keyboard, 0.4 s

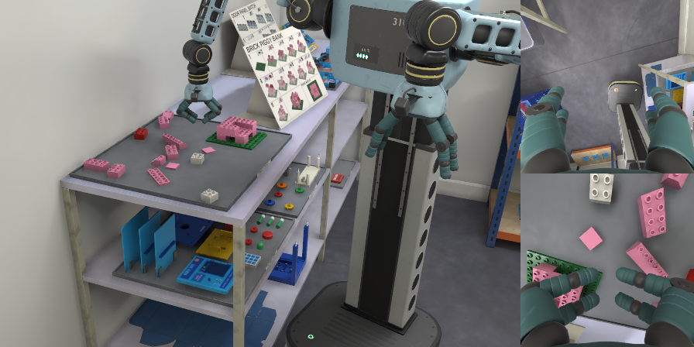R -171 646 1601, 1 100 2, -100 1 5, 18, tips 19 -17 109, 19 17 109, -19 17 109, -19 -18 109. L 265 400 860, 0 100 0, -81 0 58, 112, tips 19 66 131, 19 -66 131, -19 -66 131, -19 66 131. Base. Camera 728, 1 45 89, 100 -2 0

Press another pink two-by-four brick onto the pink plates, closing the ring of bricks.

R> a55 f24 s55 k1 q12
